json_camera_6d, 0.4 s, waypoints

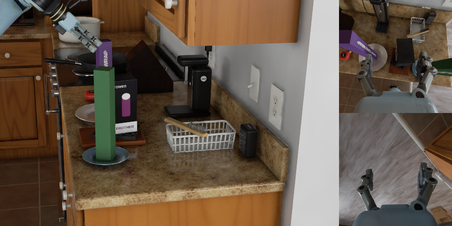R -542 459 1406, -2 94 34, 53 -28 80, 104. L -257 -235 1920, 67 59 46, 32 32 -89, 104. Camera 1676, 2 -94 -34
{"right": {"position": [-0.542, 0.459, 1.406], "rotation": [-0.845, -0.194, 0.498, 0.534, -0.275, 0.800], "gripper": 0.104}, "left": {"position": [-0.257, -0.235, 1.920], "rotation": [0.670, -0.742, -0.026, 0.323, 0.323, -0.889], "gripper": 0.104}}

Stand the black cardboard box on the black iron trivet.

{"done": true}
